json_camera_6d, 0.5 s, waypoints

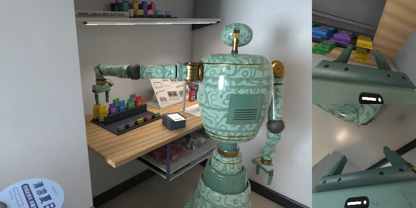R 738 509 1693, -1 94 33, -27 -32 91, 110. L -355 -14 1627, -1 95 33, -69 23 -69, 66. Base. Camera 1500, 1 -94 -33
{"right": {"position": [0.738, 0.509, 1.693], "rotation": [-0.964, 0.078, -0.254, -0.266, -0.319, 0.910], "gripper": 0.110}, "left": {"position": [-0.355, -0.014, 1.627], "rotation": [0.723, 0.230, -0.651, -0.691, 0.231, -0.685], "gripper": 0.066}, "base": [0.000, 0.000, 0.000]}

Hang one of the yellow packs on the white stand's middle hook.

{"right": {"position": [0.738, 0.509, 1.693], "rotation": [-0.964, 0.078, -0.254, -0.266, -0.319, 0.910], "gripper": 0.110}, "left": {"position": [-0.356, 0.033, 1.642], "rotation": [0.723, 0.240, -0.648, -0.691, 0.230, -0.686], "gripper": 0.066}, "base": [0.000, 0.000, 0.000]}
